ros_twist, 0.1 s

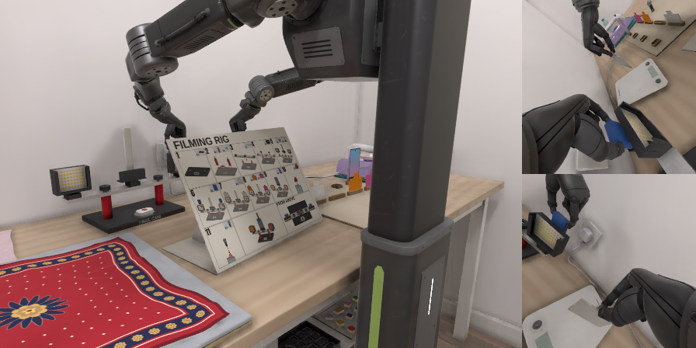R 557 -98 202, 0 0 -100, 99 12 0, 0, tips 13 31 105, 14 41 105, 5 37 55, -8 35 49, -18 34 44. L 640 103 194, 17 3 -99, -13 99 0, 21, tips 13 -17 105, 13 -62 105, 5 -38 53, -8 -35 47, -18 -35 43. Base. Camera -388 673 356, 71 -67 -22, -68 -73 1

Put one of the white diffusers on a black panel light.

right_twist: {linear: {x: 0.000, y: 0.000, z: 0.000}, angular: {x: 0.00, y: 0.00, z: 0.00}}
right_gripper: {position: 0.000}
right_thumb: {thumb_x: 0.000, thumb_y: 0.000, thumb_z: 0.000}
right_index: {index_x: 0.000, index_y: 0.000, index_z: 0.000}
right_middle: {middle_x: 0.000, middle_y: 0.000, middle_z: 0.000}
right_ring: {ring_x: 0.000, ring_y: 0.000, ring_z: 0.000}
right_little: {little_x: 0.000, little_y: 0.000, little_z: 0.000}
left_twist: {linear: {x: -0.001, y: -0.004, z: -0.042}, angular: {x: 0.00, y: 0.00, z: 0.00}}
left_gripper: {position: 0.005}
left_thumb: {thumb_x: 0.000, thumb_y: 0.000, thumb_z: 0.000}
left_index: {index_x: 0.000, index_y: 0.000, index_z: 0.000}
left_middle: {middle_x: 0.000, middle_y: 0.000, middle_z: 0.000}
left_ring: {ring_x: 0.000, ring_y: 0.000, ring_z: 0.000}
left_little: {little_x: 0.000, little_y: 0.000, little_z: 0.000}
cmd_vel: {linear: {x: 0.000, y: 0.000}, angular: {z: 0.00}}
